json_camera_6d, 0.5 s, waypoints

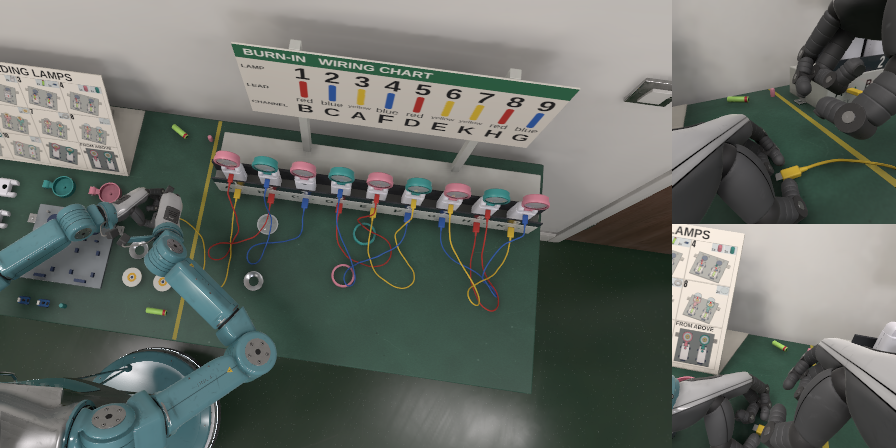R -435 -39 1318, -50 -3 87, 35 -92 17, 12, tips 17 28 106, 17 66 108, 6 43 74. L -450 -27 1406, 60 37 71, -30 93 -23, 11, tips 18 -29 106, 18 -65 107, 6 -44 74. Base. Camera 1357, 1 -24 -97
{"right": {"position": [-0.435, -0.039, 1.318], "rotation": [-0.793, -0.391, -0.468, 0.353, -0.920, 0.169], "gripper": 0.012, "thumb": [0.017, 0.028, 0.106], "index": [0.017, 0.066, 0.108], "middle": [0.006, 0.043, 0.074]}, "left": {"position": [-0.450, -0.027, 1.406], "rotation": [0.742, 0.076, -0.666, -0.299, 0.927, -0.227], "gripper": 0.011, "thumb": [0.018, -0.029, 0.106], "index": [0.018, -0.065, 0.107], "middle": [0.006, -0.044, 0.074]}, "base": [0.000, 0.000, 0.000]}

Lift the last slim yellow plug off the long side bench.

{"right": {"position": [-0.434, -0.040, 1.319], "rotation": [-0.793, -0.391, -0.468, 0.353, -0.920, 0.170], "gripper": 0.012, "thumb": [0.017, 0.028, 0.106], "index": [0.017, 0.066, 0.108], "middle": [0.006, 0.043, 0.073]}, "left": {"position": [-0.449, -0.025, 1.410], "rotation": [0.744, 0.076, -0.664, -0.300, 0.925, -0.231], "gripper": 0.002, "thumb": [0.017, -0.034, 0.106], "index": [0.018, -0.057, 0.108], "middle": [0.006, -0.044, 0.074]}, "base": [0.000, 0.000, 0.000]}
